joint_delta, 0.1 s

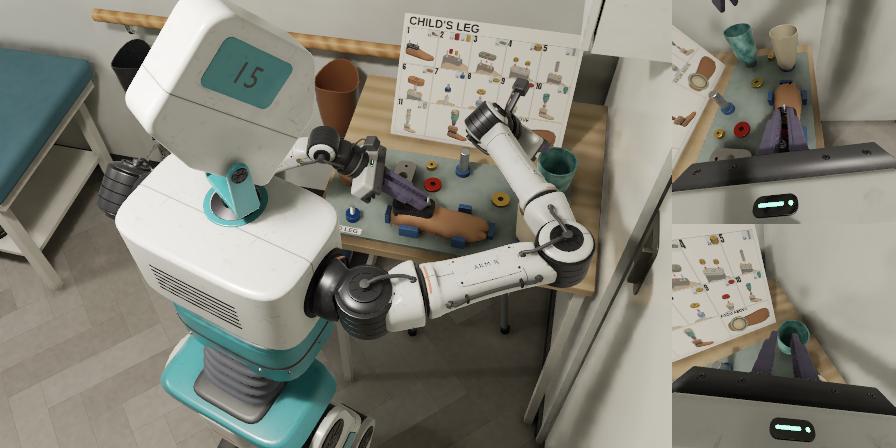R joints 93 51 -92 100 -131 75 75, 644 -315 206, 66 -24 -71, -34 -94 0, 26. L joints 41 14 -55 104 -133 62 -3, 470 -131 100, 30 -72 -63, -92 -39 0, 12. Torso joints 375. Base. Camera -400 -527 1285, 49 35 -80, 51 -86 -7

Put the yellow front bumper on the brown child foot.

R500500500499500500499500 L499500500499499498499511 B500500500
